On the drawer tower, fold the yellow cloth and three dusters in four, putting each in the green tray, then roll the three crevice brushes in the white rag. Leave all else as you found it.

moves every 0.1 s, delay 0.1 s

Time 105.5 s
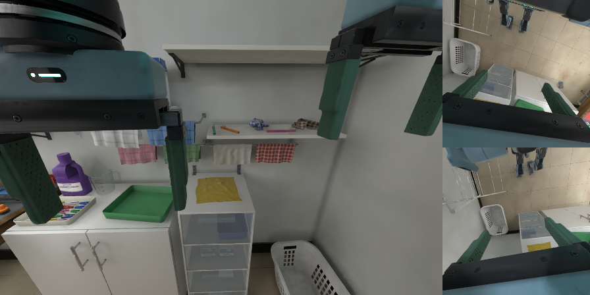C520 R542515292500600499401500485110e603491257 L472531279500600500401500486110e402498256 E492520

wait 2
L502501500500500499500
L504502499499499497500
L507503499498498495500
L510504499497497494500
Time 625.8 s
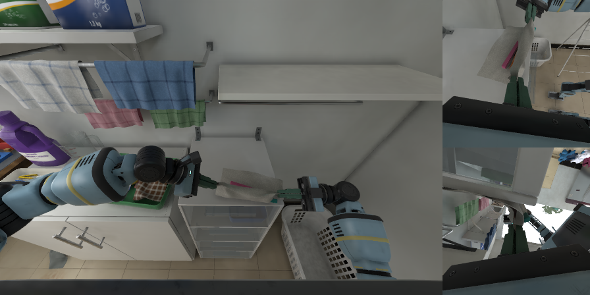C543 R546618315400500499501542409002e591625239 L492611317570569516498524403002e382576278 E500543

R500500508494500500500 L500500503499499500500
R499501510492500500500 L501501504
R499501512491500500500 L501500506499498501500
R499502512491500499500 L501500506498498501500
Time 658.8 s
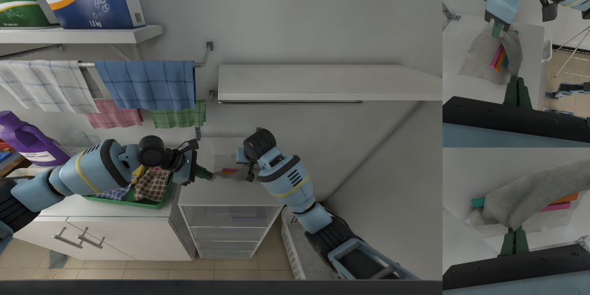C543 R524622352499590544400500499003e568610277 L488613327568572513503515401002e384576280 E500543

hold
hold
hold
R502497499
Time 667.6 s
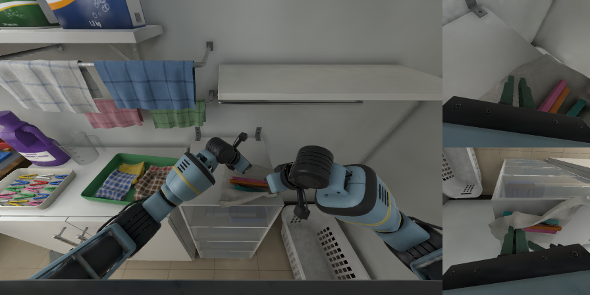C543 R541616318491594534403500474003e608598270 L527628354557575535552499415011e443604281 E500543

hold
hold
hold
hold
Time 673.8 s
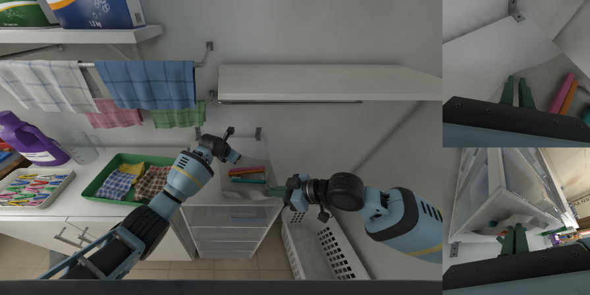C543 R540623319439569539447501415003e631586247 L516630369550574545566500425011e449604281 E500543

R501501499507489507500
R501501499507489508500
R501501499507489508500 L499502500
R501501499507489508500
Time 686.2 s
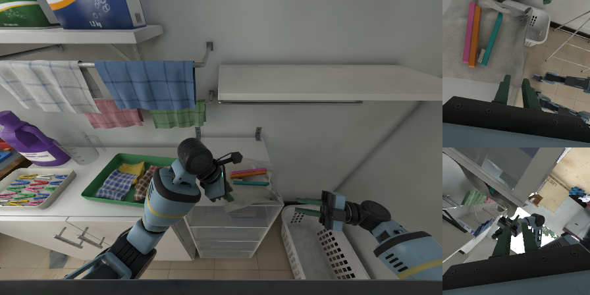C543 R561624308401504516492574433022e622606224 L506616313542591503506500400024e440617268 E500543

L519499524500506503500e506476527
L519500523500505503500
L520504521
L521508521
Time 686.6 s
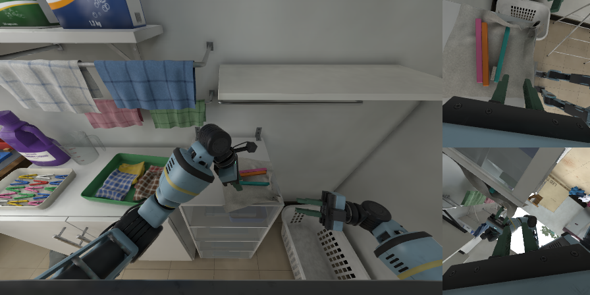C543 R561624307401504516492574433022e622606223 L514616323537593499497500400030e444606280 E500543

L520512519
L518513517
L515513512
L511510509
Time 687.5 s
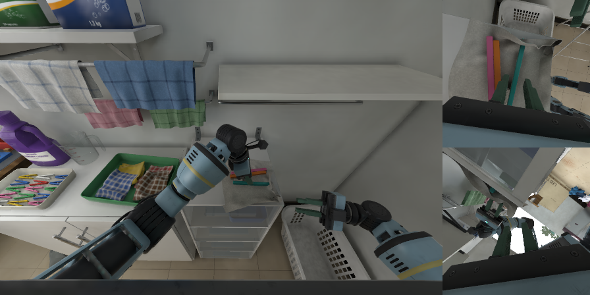C543 R561623307401504516492574433022e622606224 L525623332537593499497500400030e453600283 E500543

L500510500
L500512500
L500511500500500500497
L500511500
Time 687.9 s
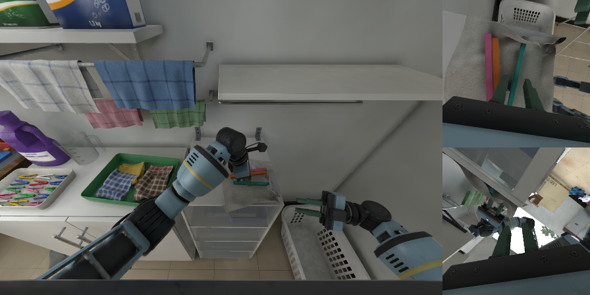C543 R561624307401504516492574433022e622606223 L525626332537593499497500400030e453601282 E500543

L500511500
L500507500
hold
hold
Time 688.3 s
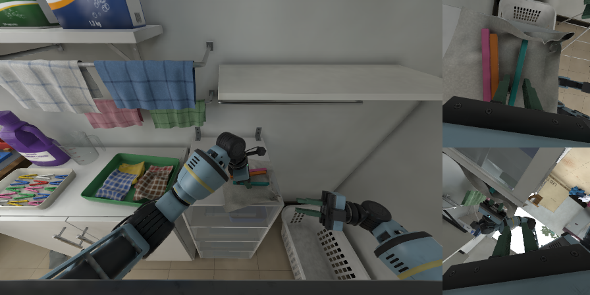C543 R561624307401504516492574433022e622606223 L525630332537593499497500400027e453602281 E500543

hold
hold
L500500501500500500489
hold
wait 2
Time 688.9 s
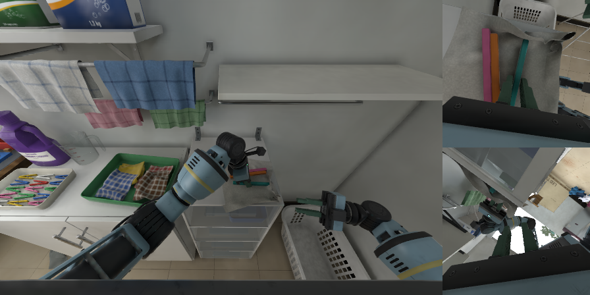C543 R561624307401504516492574433022e622606224 L525630333537593499497500400016e453602281 E500543

L500500499500500500492
hold
L500500500
hold
L500500500500500500496
hold
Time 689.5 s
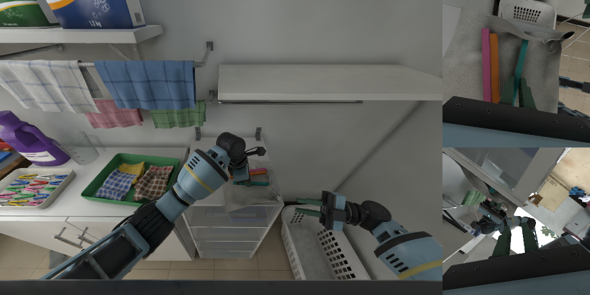C543 R561624307401504516492574433022e622606224 L525630332537593499497500400011e453602281 E500543

L500500500
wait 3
L498499500
L496499500
L494499500
L493499500
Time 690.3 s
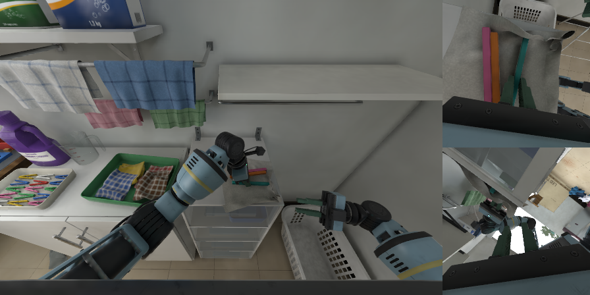C543 R561624307401504516492574433022e622606224 L524630332537593499497500400011e452603281 E500543

L492499501
L492499501
L494499500
L496499500
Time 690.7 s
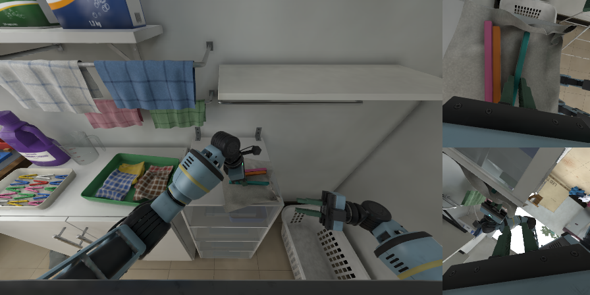C543 R561624307401504516492574433022e622606224 L520629333537593499497500400011e450603281 E500543

L497500500
L499500500
hold
hold
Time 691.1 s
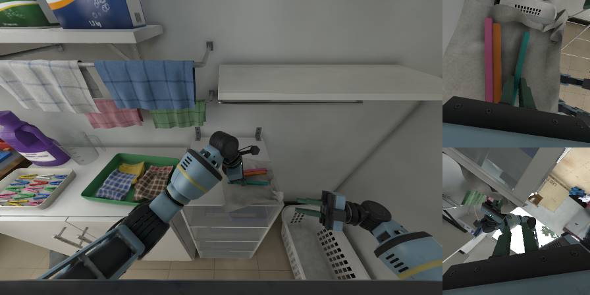C543 R561624307401504516492574433022e622606224 L519629333537593499497500400011e449604281 E500543

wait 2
R501500500498500500500
R501499501495501499500
R502499501492501499500
R503498501490500499500 L500499499501499500500
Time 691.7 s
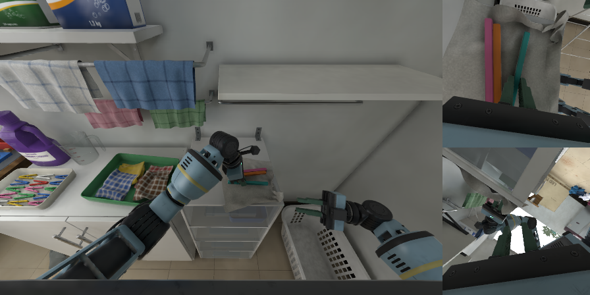C543 R561623308402506517492571430022e623605224 L519629333537593499497500400011e449604281 E500543

R503498501489500499500
R503498501488501499500 L500500499500499500500e496500501
R503498501488501499500 Le497500501
R503498502488501499500 L500500499500499500500
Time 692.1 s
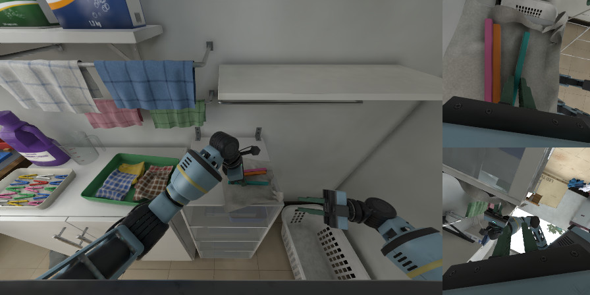C543 R562622308402510516492558419022e626602224 L520629332537593500499500400011e448604281 E500543

R503498502488501499500 L500499499500498499500
R503498501488501499500
R503498502488501499500 L500500500500499500500
R502498502487500499500e508488506 L501500499
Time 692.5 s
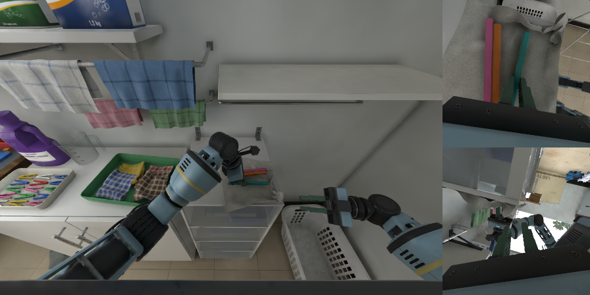C543 R564622309402514515492542410022e629598226 L519629332538592501501500400011e448605280 E500543

R502498502487500499500 L501500499500499500500
R502498502488501499500
R502498501488501499500 L500500499500499500500
R501498501488501499500 L500500499500498500500
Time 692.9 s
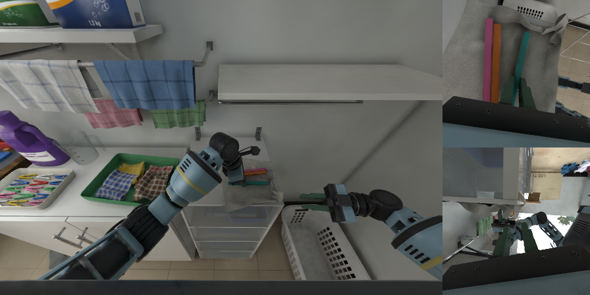C543 R564621310403519513492525404022e631594228 L520629331538593501502500400011e448605280 E500543

R501498501488500499500
R501498501488500498500 L500500500500499500500
R501498502487501498500
R500497502488502498500 L500500499500499500500
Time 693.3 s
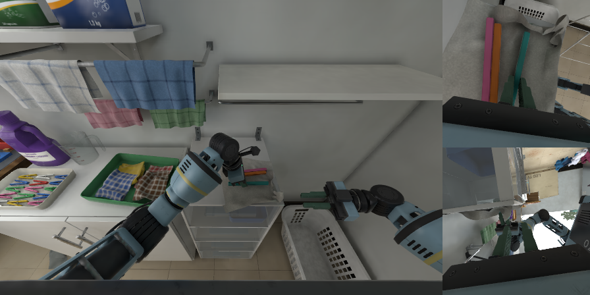C543 R565620310403523510491507401022e633591230 L520629331538593502504500400011e448605280 E500543

R500498501489503497500
R500498501489504496500 L500499499500499500500
R500498502489505495500 L500499499500499500500
R500497502490505495500e507483503 L501500499500499500500
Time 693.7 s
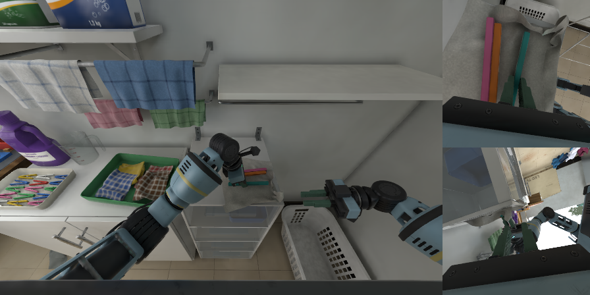C543 R565619311405530510486490401022e635587232 L520628331538593502505500400011e448605279 E500543

R499497502490505495500 L501500499500499500500
R499498501490505495500 L501500499500499500500
R499498501490505495500 L500501499500498500500
R499497501490504495500 L500500499
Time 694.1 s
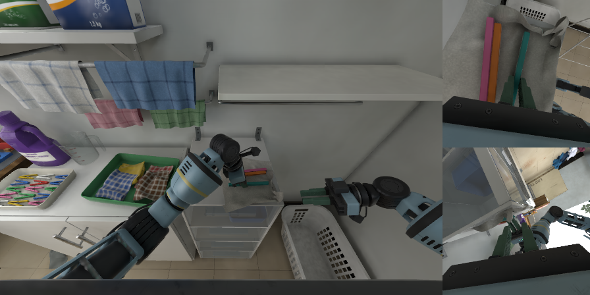C543 R564618312409539512478477405022e638581233 L520629331538593503507500400011e448606279 E500543

R499497502489504495500 L500500499500499500500
R499498502489505495500 L500501499500499500500
R499498502490505494500 L500500499500499500500
R499497501490504494500 L500500499500499500500
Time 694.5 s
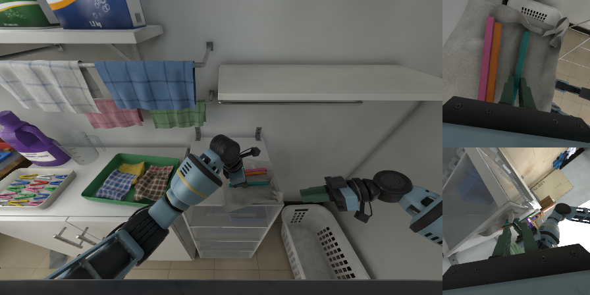C543 R564617312413548512469465412022e639577235 L520629330538593504509501400011e448606279 E500543

R499498501490504495500 L500500500500499500500
R499498501490505495500 L500500500500499500500
R498498502489505495500 L501500499500499500500
R498498502489505495500 L501500499500499500500
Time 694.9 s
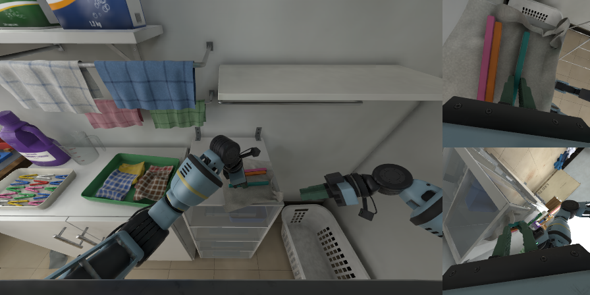C543 R563616313418556510460455420022e639574237 L520629330538593505510501401011e448607278 E500543

R498499502490505495500 L500500500500499500500
R499499501490504495500 L500500500500499500500
R498499502490504495500 L500500500500499500500
R498499502490505495500 L500500500500499500500
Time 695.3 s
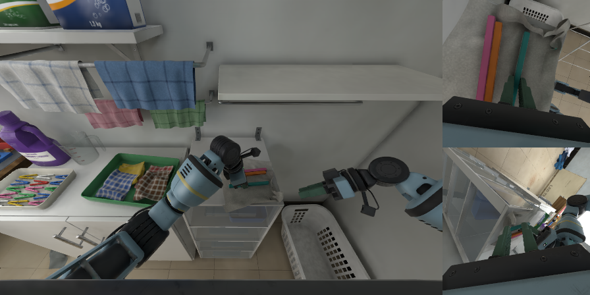C543 R563616314423564505451447431022e638574241 L520629330537593505512501401011e448607278 E500543

R498500502491506495500 L500500500500499500500
R498500502492507495500
R498500501492508494500
R497500502493509494500
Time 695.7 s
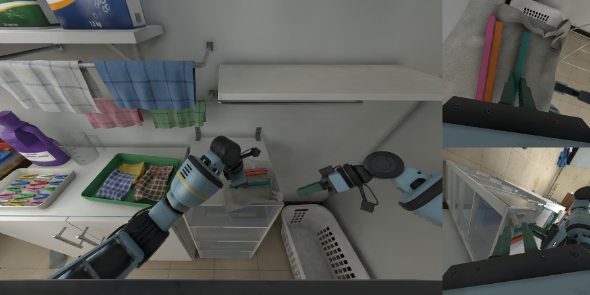C543 R562616314429570504441443444022e637575244 L520629330537593505513501401011e448607278 E500543

R497501502493509494500
R497501502493508494500 L500501500
R496501502493508494500
R496502502493508494500
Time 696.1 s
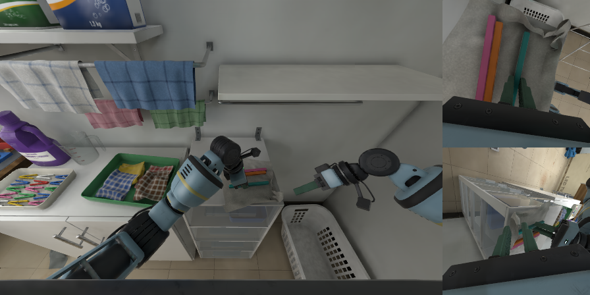C543 R561616315436577505429444458022e636574247 L520629330537593505513501401011e448607278 E500543

R496502503493508494500
R496501503493508494500 L500501500
R495502502493508494500
R495502502494509494500
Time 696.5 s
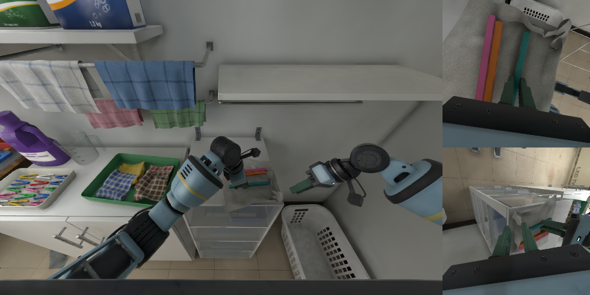C543 R559617316444583504420447473022e634576251 L520630330537593505513501401011e448607278 E500543

R495503502493509494500
R495502502493508494500 L500501500
R495503503493507494500
R496503502494507494500
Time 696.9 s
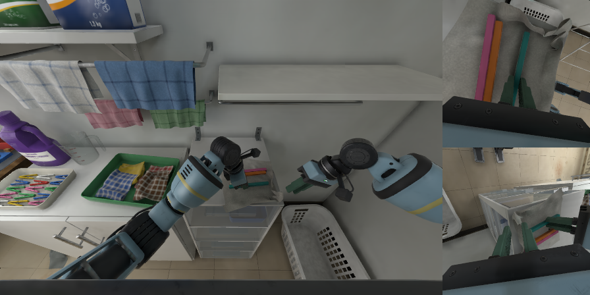C543 R556618317452588502413453489022e631577256 L520630330537593505513501401011e448607278 E500543

R496502502496506496500
R497501501497504497500
R499501500498502498500
hold
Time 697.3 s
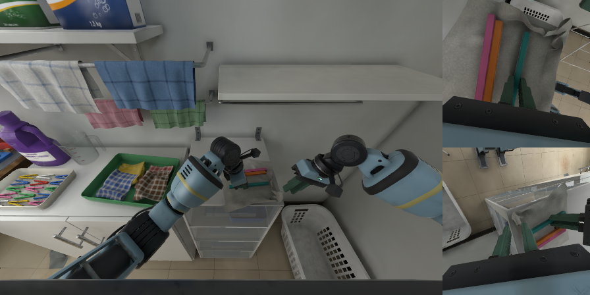C543 R555619318458591499409458498022e629579260 L520630330537593505513501401011e448607278 E500543

hold
R498504501 L500501500500500500510
R496509501 L499501500500500500506
R495511501
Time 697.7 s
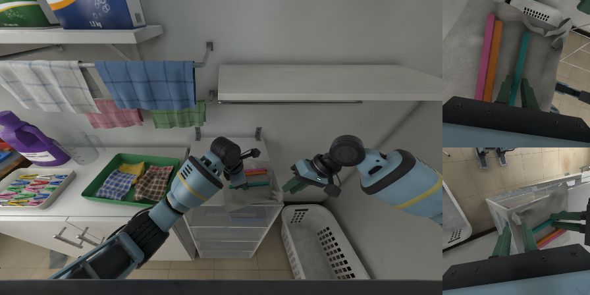C543 R555620318458591499409458499022e628579261 L520630330537593505513501401020e448608278 E500543

R495510501500500501497 L500500500499499500507
R495510500
R496510500500500500500
R497506500
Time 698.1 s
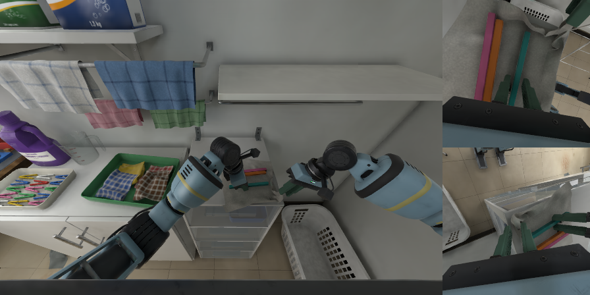C543 R552624318457590499410457499019e627581261 L520630330537593505514500401024e449608277 E500543

hold
hold
R500500500
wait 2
R500500500500500500481
hold
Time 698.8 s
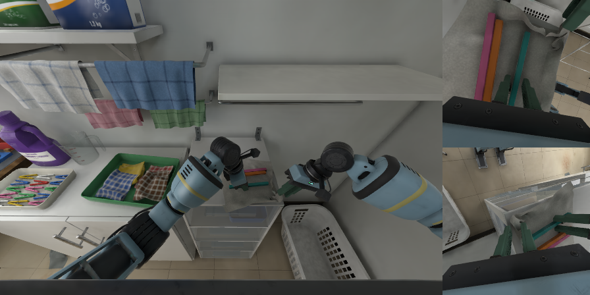C543 R552625318458591499409458499019e626582261 L520630330537593505514500401024e449608277 E500543

hold
hold
hold
hold
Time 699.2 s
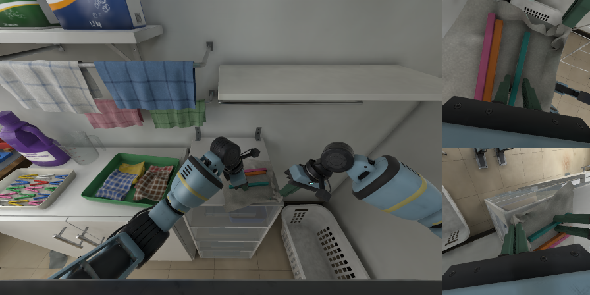C543 R552625318458591499409458499002e626582261 L520630330537593505514500401024e449608277 E500543

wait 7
L500501500
hold
L500502500
L500502500
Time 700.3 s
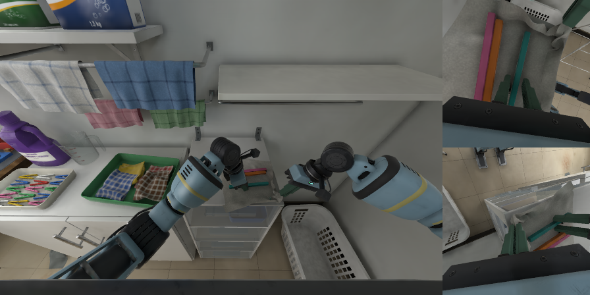C543 R552625318458591499409458499002e626582261 L520631330537593505514500401024e449608277 E500543

L499502499
L500500500
hold
hold
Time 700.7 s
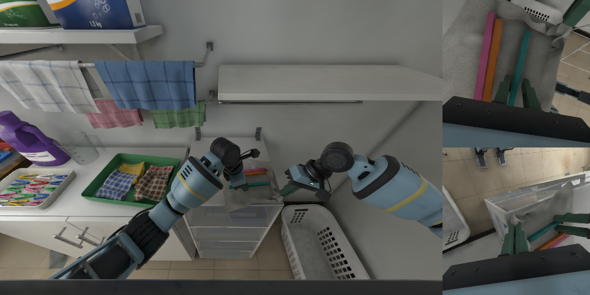C543 R552625318458591499409458499002e626582261 L520631330537593505514500401024e449608277 E500543

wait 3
R501500499
R503500498 L499501500500501501500
R504501497 L499501499
R504501496
R504501496
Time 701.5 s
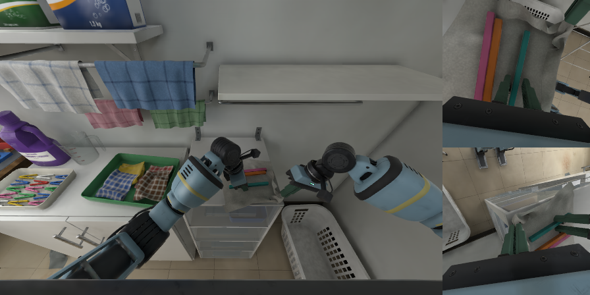C543 R553625318458591500409458499002e627582260 L520631330537593505513500401024e449607278 E500543

R504501496500501500500
R503501495500501501500 L499501499500501500500
R503501495500501502500 L499501498
R503501495500501502500 L499501498500501500500
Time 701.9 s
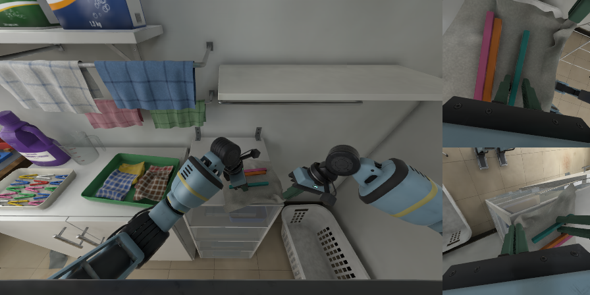C543 R554626316457590500410457499002e629581258 L520631330537593505512500401024e448608277 E500543

R502501495500501501500 L499501498500501500500
R502501495500502501500 L499501498500501500500
R502501496500502502500 L499501497500501500500
R502502495500501502500 L498501497500501500500
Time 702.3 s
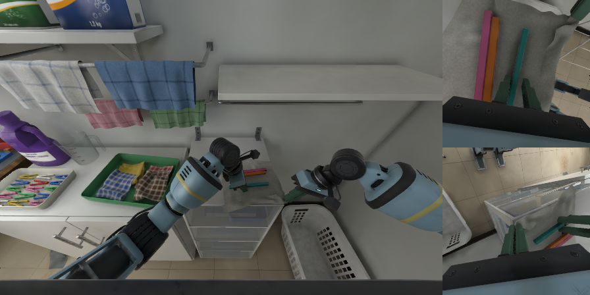C543 R556626314455589501411455501002e631580255 L520631329537593504511500401024e448608277 E500543

R502502495500501502500 L498501497500501500500
R502501495 L499501497500501500500
R501501495500501501500 L499501497500501500500
R501502495500501502500 L499501497500501500500
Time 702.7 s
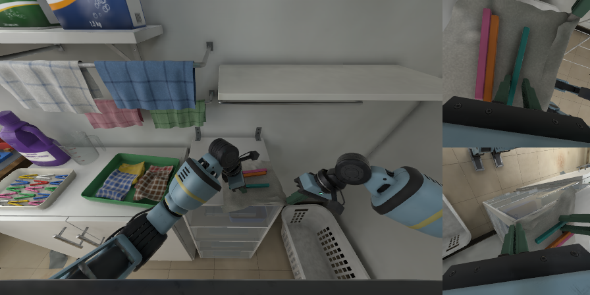C543 R556627311453588502412453503002e633579252 L519631328537593504510500400024e447609277 E500543

R501502495500501502500 L498501497500501500500
R501502495500502502500 L498501497500501500500
R500502495 L498501497500502500500
R500502495500501502500 L499501497
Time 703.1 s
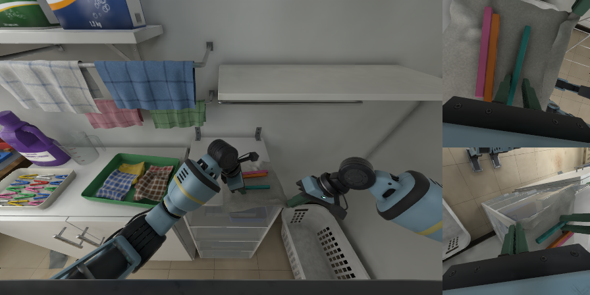C543 R557628309451587503413451504002e634578249 L518631326537593504509500400024e446610276 E500543

R500502495500501502500 L499501497
R500502495500501502500 L498501497500501500500
R499502495500501502500 L498501497500502500500
R499502495500502501500 L498501497
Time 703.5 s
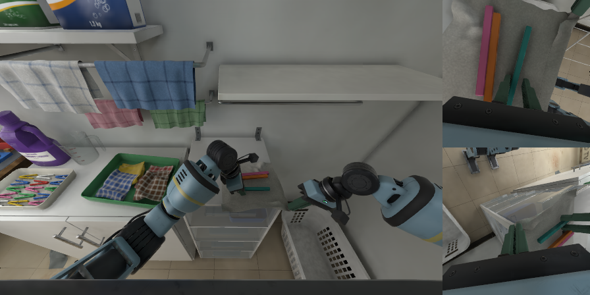C543 R557629307448586504415448506002e635577247 L518631325537593503507501400024e445610275 E500543

R500503495500502501500 L498501497500501501500
R500503495500501502500 L498501497500501501500
R499502496500501502500 L498501497500502500500
R498502496 L498501497
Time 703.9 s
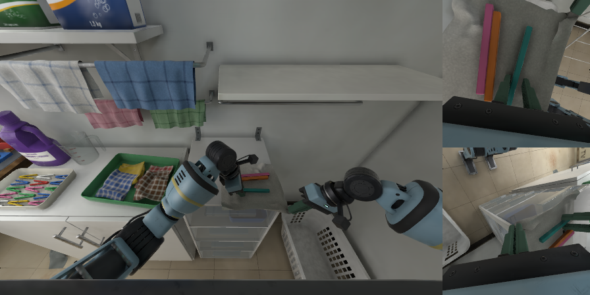C543 R556630305447584505416446508002e637576245 L517631324537593502505501400024e445611275 E500543

R498503495500501501500 L498501497500501500500
R499503495500501502500 L498501497500501500500
R499503496500501502500 L498501497
R498503496501501502500 L498501497500501500500
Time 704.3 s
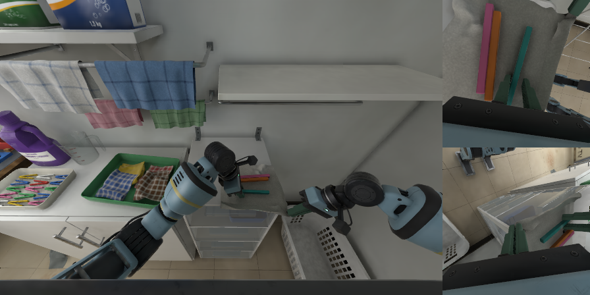C543 R556631303445583506417445509002e637576243 L516631322537593501503500400024e444611274 E500543

R497503496501501501500 L498501497500502501500
R498503496500501501500 L498501497
hold
hold
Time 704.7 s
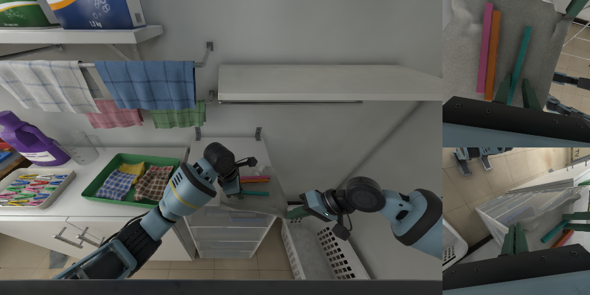C543 R555632301443582507418443510002e638575241 L515631321537593501501501400024e443612274 E500543

R500500500
hold
R500501501
R499504501
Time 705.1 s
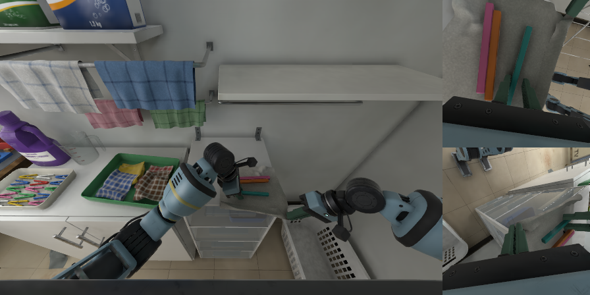C543 R555632301443582507419443510002e638575241 L515631321537593501501501400024e443612274 E500543

R499507502
R499509503500501500515
R499509503
R500508503500500500518
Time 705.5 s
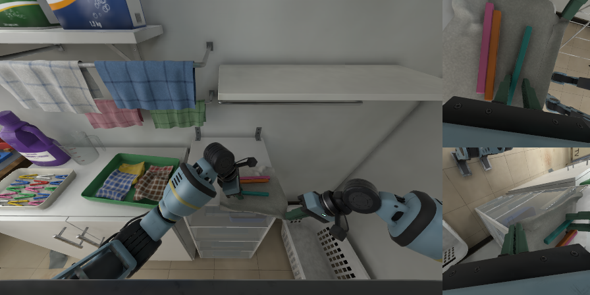C543 R554635302443582507419443510006e637577242 L515631321537593501501500400024e443612274 E500543

R502503501
R505497499
R507493497
R508492497
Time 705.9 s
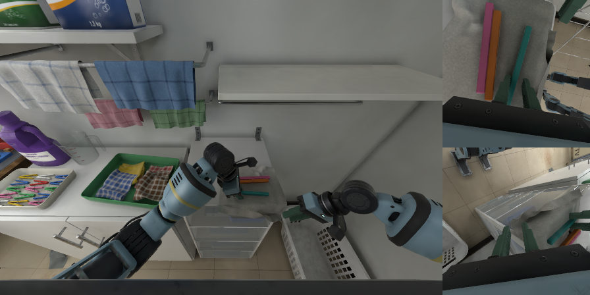C543 R555636302443582507419443510024e637578242 L515631321537593501501500400024e443612274 E500543

R507491498
R508491498
R508491498
R507491498
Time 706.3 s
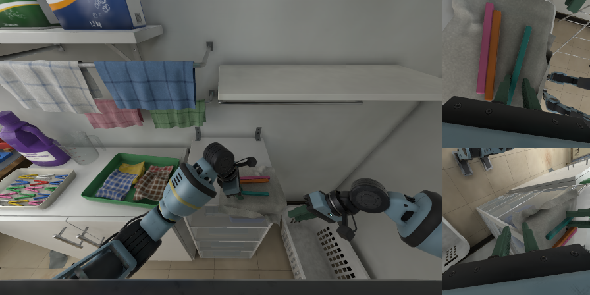C543 R559632301443582507419443510024e639573240 L515631321537593501501500400024e443612274 E500543

R506492498
R505494499
R503497500
hold
